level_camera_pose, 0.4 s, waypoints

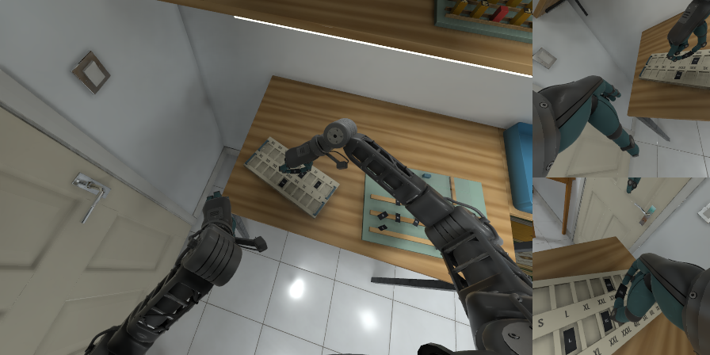R 99 688 322, 0 100 0, -100 0 -10, 19, tips 17 23 107, 17 69 108, 6 45 63, -10 42 56. L -101 578 129, 0 100 0, 27 0 -96, 96, tips 15 12 123, 21 -106 124, 4 -106 125, -13 -107 122. Base. Head -15 66. Camera 757, 0 92 40, 100 0 0
R525672331500600500400500490019t500500500i500500500m500500500r500500500 L475644282500600500527500404096t500500500i500500500m500500500r500500500 B500500500 E500500

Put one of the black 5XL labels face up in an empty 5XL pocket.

R509675335501600500420501440004t500504498i501494498 B500500501
